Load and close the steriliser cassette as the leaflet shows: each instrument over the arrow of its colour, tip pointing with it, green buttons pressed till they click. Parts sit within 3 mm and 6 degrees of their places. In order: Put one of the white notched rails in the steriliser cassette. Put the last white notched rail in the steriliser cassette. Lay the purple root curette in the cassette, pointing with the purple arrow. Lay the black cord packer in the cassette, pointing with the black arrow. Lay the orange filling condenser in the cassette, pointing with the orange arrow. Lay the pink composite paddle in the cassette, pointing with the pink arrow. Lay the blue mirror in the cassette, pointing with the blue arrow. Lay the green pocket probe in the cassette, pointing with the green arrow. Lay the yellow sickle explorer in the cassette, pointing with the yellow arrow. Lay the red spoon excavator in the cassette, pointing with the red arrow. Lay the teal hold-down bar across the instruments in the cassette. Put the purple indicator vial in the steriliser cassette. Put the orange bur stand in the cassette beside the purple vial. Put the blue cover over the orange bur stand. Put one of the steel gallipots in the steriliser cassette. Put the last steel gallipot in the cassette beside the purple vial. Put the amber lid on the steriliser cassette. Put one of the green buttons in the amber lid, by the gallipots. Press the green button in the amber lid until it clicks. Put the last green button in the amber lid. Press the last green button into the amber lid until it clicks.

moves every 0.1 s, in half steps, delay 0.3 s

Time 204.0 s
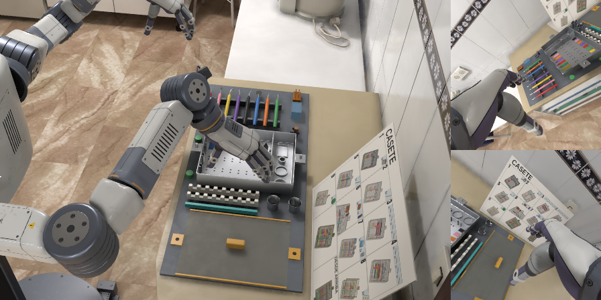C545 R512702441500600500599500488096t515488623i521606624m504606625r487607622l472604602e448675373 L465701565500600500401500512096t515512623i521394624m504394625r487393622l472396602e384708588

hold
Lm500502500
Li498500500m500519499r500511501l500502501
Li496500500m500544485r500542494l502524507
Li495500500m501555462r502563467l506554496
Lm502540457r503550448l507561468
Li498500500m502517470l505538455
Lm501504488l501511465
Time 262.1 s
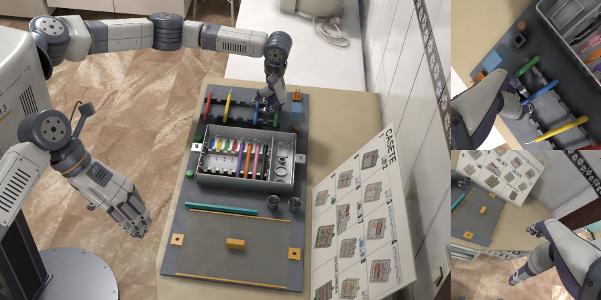C545 R454702408500600500595500468096t515488623i521606624m504606625r487607622l472604602e394678345 L530761560438577515423437509005t515468625i515438625m507457574r490460566l479461559e462706575

Lt501496498i501505498r500500499
Lt501492497i501509497m500500497r500500497l500500498
Lt501489496i502511496l501500497
Li502510497m500500497r500500497
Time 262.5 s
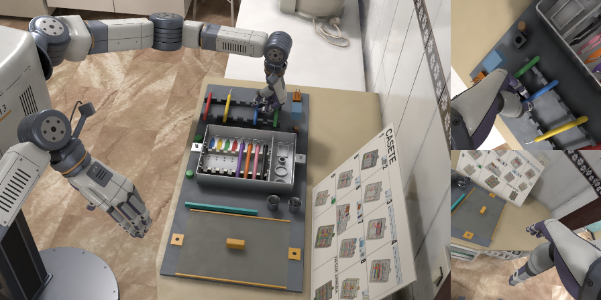C545 R454702408500600500595500468096t515488623i521606624m504606625r487607622l472604602e394678345 L530761560438577515423437509000t515464625i516441626m507457574r490460566l479461559e462706575

L499484497m500500497r500500497l501499498
L494456493m500500497r500500497l500500498
L482438472m500500497r500500497l500500498
L462442443m500500497r500500497l500500498
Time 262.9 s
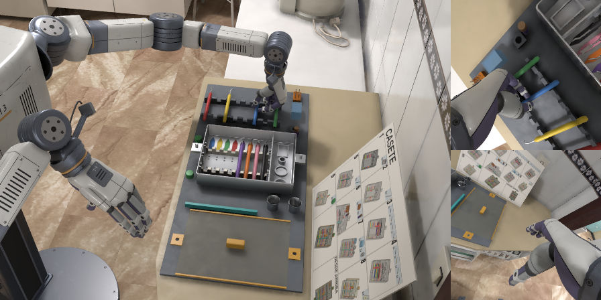C545 R454702408500600500595500468096t515488623i521606624m504606625r487607622l472604602e394678345 L530761560438577515423437509000t515463624i516443625m507457571r490460563l479461557e462706575

L445458418502498501500e484494521
L434478407m500500497r500499498l500499498e489500515
L433492404502498501500e492506507
L431498399500498500500
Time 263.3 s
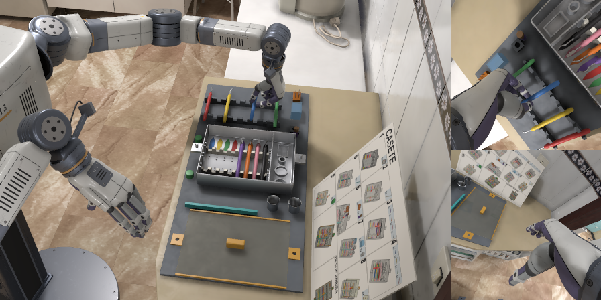C545 R454702408500600500595500468096t515488623i521606624m504606625r487607622l472604602e394678345 L526752554439578515423437509000t515463624i517442625m507457567r491460559l479460554e461704578

L432498402502496501500m500499498r499499499l500499499
L432498402
L435504405
L438514409500498500500m500499499r500499499
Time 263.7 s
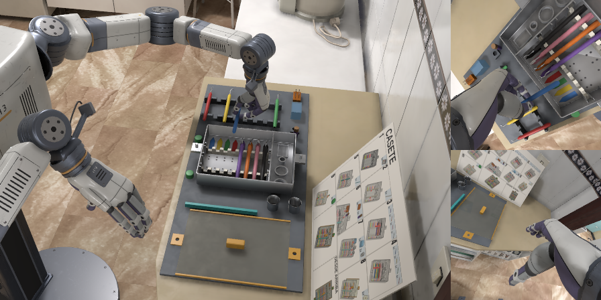C545 R454702408500600500595500468096t515488623i521606624m504606625r487607622l472604602e394678345 L515749538439578515422438508000t515463624i517442625m507457565r491460558l479459552e459705580

L449522424
L464526444
L478522466501498503500
L490512484
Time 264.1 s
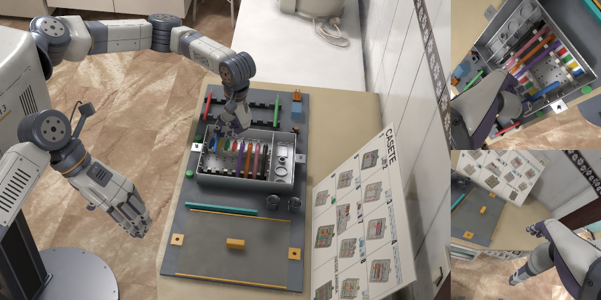C545 R454702408500600500595500468096t515488623i521606624m504606625r487607622l472604602e395678345 L500750516439578515422438506000t515463624i517442625m507455563r490459557l478458551e461709576

hold
hold
hold
L502518501
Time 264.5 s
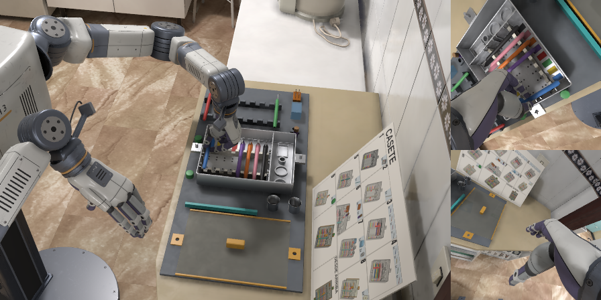C545 R454702408500600500595500468096t515488623i521606624m504606625r487607622l472604602e395678345 L495754508438577515422437504000t515463624i517442625m507455562r490458556l478458551e462712572

L502532501
L499536502500502500500
L500526500501502498500
hold
hold
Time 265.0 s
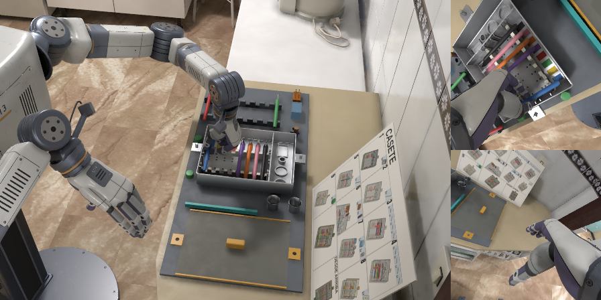C545 R454702408500600500595500468096t515488623i521606624m504606625r487607622l472604602e394678345 L495757508438577515423437504000t515462624i517442625m507455562r490458556l478458551e461714572

L500500500
hold
hold
Lt501495499i500505498
Lt501500500i500501500
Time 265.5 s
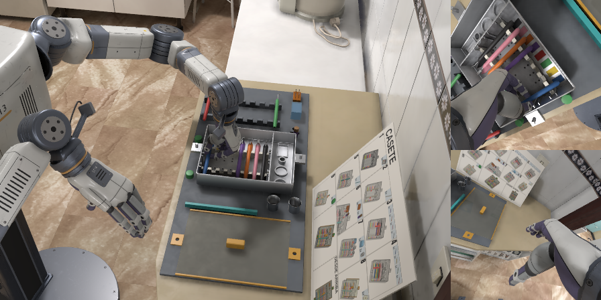C545 R454702408500600500595500468096t515488623i521606624m504606625r487607622l472604602e394678345 L495760508439577516422437505000t515462624i517442625m507455562r490458556l478458551e461715572

Lt500502500i500498500
Lt500502500i500498500
hold
hold
hold
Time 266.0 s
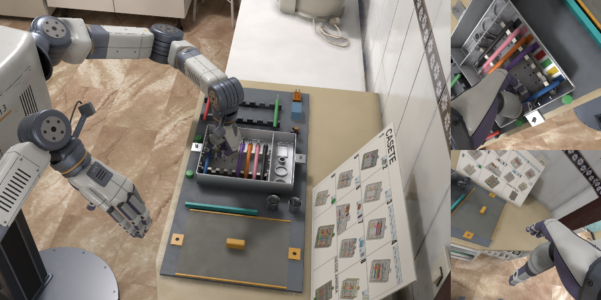C545 R454702408500600500595500468096t515488623i521606624m504606625r487607622l472604602e394678345 L495760508439577516422438505001t515464624i516441626m507455562r490458556l478458551e461715572

Lt500502500
hold
hold
Lt500502500
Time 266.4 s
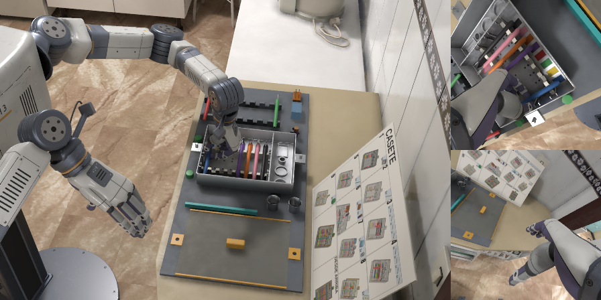C545 R454702408500600500595500468096t515488623i521606624m504606625r487607622l472604602e394678345 L495760508439577516422438505002t515464624i516440625m507455562r490458556l478458551e461715572

hold
L500500500t500503501
L503498499
L515476496
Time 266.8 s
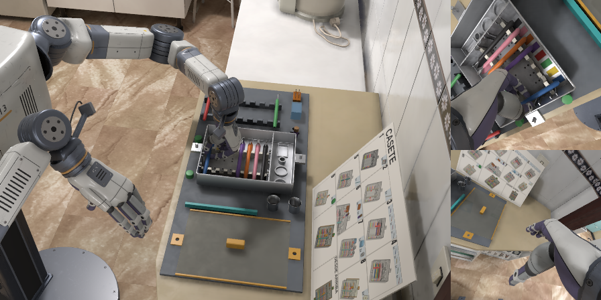C545 R454702408500600500595500468096t515488623i521606624m504606625r487607622l472604602e394678345 L495760508439577516422437505002t515464623i516440625m507455562r490458556l478458551e461715572

L528452497498500495500e514476493
L543442522496500485500m500501503r500501502l500501501
L554450551493500477500i500499500m500500504r500501504l501503503
L563468574493500473500m500501508l501502505
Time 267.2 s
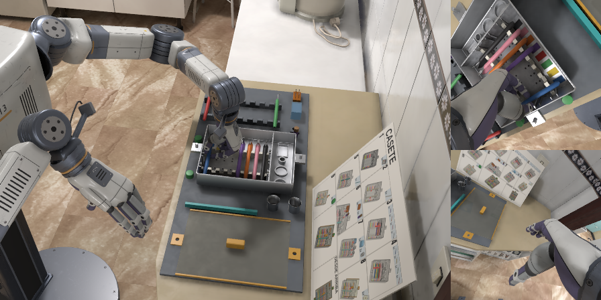C545 R454702408500600500595500468096t515488623i521606624m504606625r487607622l472604602e395678345 L496759508439577516422437505004t515467624i516440625m507455562r490458556l478458551e462714571

L570484584492502470500i499499500m499500505r500501506l500501503
L572494587492502470500l500500502
L572496587492500470500m500500502r500500504l500500502
L573496586492500468500m500500502r500500502
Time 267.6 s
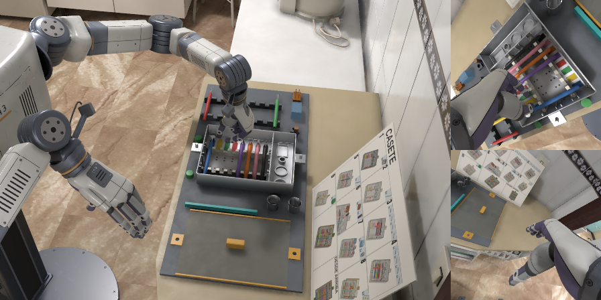C545 R454702408500600500595500468096t515488623i521606624m504606625r487607622l472604602e394678345 L507749516450586512414449507005t515467624i516439625m507456567r490459560l479461554e460708577

L572496587492500468500m500500502r500500502l501500502
L572496587492502468500m500500502
L571500585492502470500m500500502l500500502
L568510579493500473500e477490522
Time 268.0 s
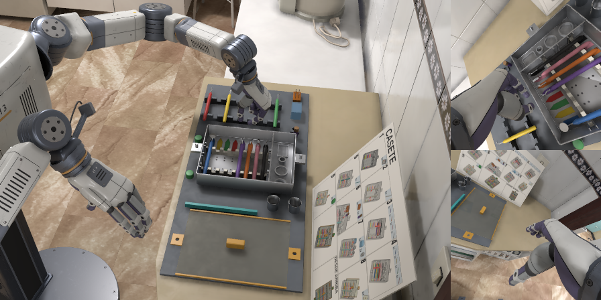C545 R454702408500600500595500468096t515488623i521606624m504606625r487607622l472604602e394678345 L522749533468595508406468510005t515467624i515438625m506456571r490460565l478461557e452705587

L560518571492500474500m500500502l500500501e478494519
L545526555495500478500e483498514
L531526538497500483500
L516518518498500490500
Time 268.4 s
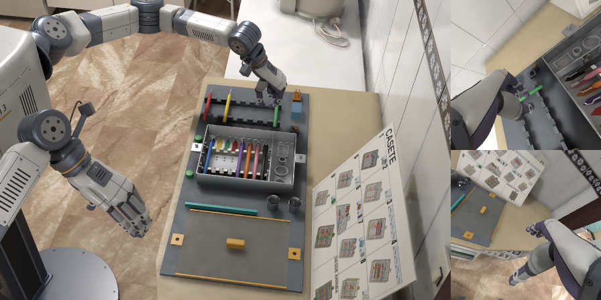C545 R454702408500600500595500468096t515488623i521606624m504606625r487607622l472604602e394678345 L537749550488599503401488512005t515467624i515438625m506456573r490460566l478461559e447703593

hold
hold
hold
hold
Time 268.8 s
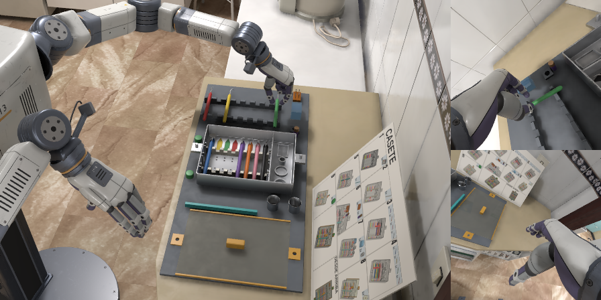C545 R454702408500600500595500468096t515488623i521606624m504606625r487607622l472604602e394678345 L544753558499600500401499512005t515467624i515438625m506456575r490460566l479461560e444703594

L498522499
L496542498
L497546497
L501532498
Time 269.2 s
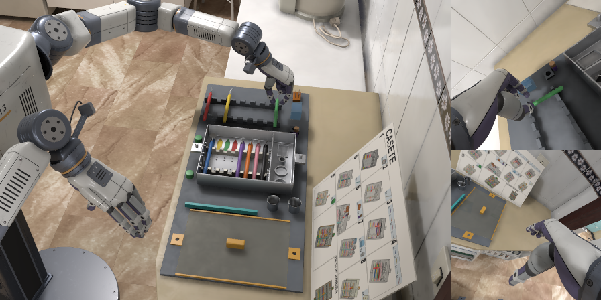C545 R454702408500600500595500468096t515488623i521606624m504606625r487607622l472604602e394678345 L544753558500600500401500512005t515467624i515438625m506456575r490460566l479461560e444703595

L500518500
hold
hold
hold
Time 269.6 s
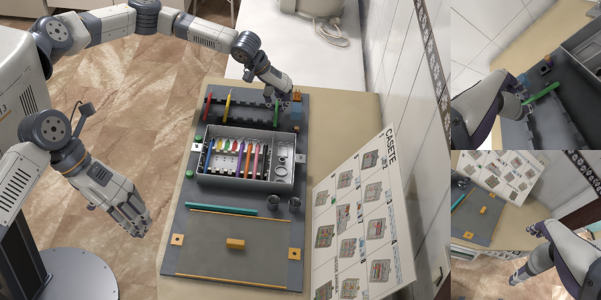C545 R454702408500600500595500468096t515488623i521606624m504606625r487607622l472604602e394678345 L544761558500600500401500512005t515467624i515438625m506456575r490460566l479461560e444705594

Lt500496500i501505500
hold
Lt500496500i501505500
Lt500499500i500501500
Lt500496498i500505498m500500499r500500499l500500499
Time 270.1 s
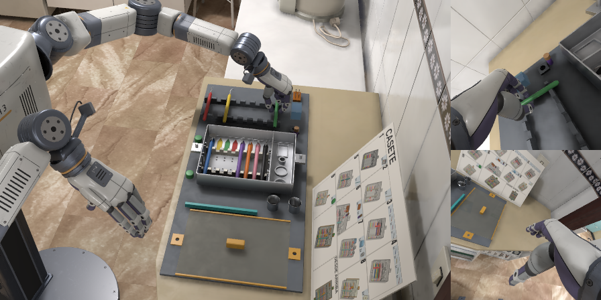C545 R454702408500600500595500468096t515488623i521606624m504606625r487607622l472604602e394678345 L544762558500600500401500512004t515467624i516439625m506456575r490460566l479461560e444705594

Lt501491497i501509497m500500497r500500497l501500498
Lt501489496i502511496l501500497
Lm500500497r500500497
L497484497t501489497m500500497r500500497l501500497
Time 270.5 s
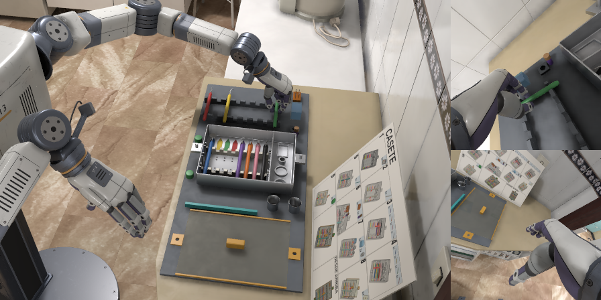C545 R454702408500600500595500468096t515488623i521606624m504606625r487607622l472604602e394678345 L544761558500600500401500512000t515465624i516442626m506456574r490460566l479461559e444705594

L493456490t501490497m500500497r500500497
L478442470m500500497r500500497l500500498
L455450440500498500500m500500497r500500497l500500498
L436470418
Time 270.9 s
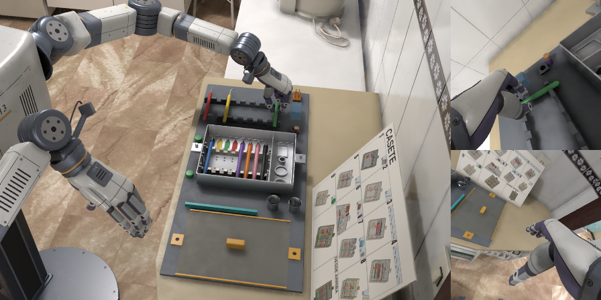C545 R454702408500600500595500468096t515488623i521606624m504606625r487607622l472604602e394678345 L544761558500600500401500512000t515463624i516443625m507456570r490460562l479461556e444705594

L429486409m500500497r500499498l500499498
L428496406499498502500
L427498404499496502500m500500497
L427498404r499499499l500499499
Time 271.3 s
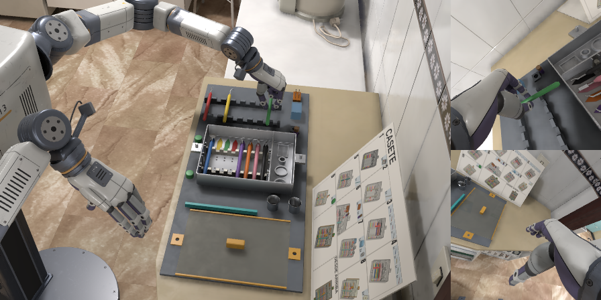C545 R454702408500600500595500468096t515488623i521606624m504606625r487607622l472604602e394678345 L536751547501600500401501511000t515463624i516443625m507456567r491460559l479461553e442702596

L426498405500498500500e520516480
L430502407500498500500
L434508413m500499499r500499499l500499499
L443516426499498502500
